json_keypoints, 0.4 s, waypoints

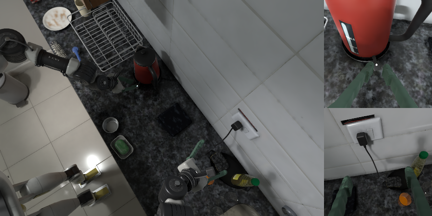R 805 -305 343, 79 0 -62, 0 -100 0, 124. L 736 252 93, 61 -3 -80, -6 -100 -1, 21. Camera 620 -230 1132, 17 25 -95, 83 -56 0
{"right": {"points": [710.5, -305.1, 417.2, 804.9, -232.8, 343.3, 804.8, -376.8, 342.6]}, "left": {"points": [663.4, 255.3, 188.7, 734.9, 231.8, 93.1, 737.2, 272.8, 93.5]}}

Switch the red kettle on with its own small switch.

{"right": {"points": [710.4, -305.0, 416.4, 804.8, -232.8, 342.5, 804.6, -376.8, 341.9]}, "left": {"points": [606.7, 258.7, 251.7, 675.9, 204.2, 155.4, 681.8, 306.4, 156.3]}}
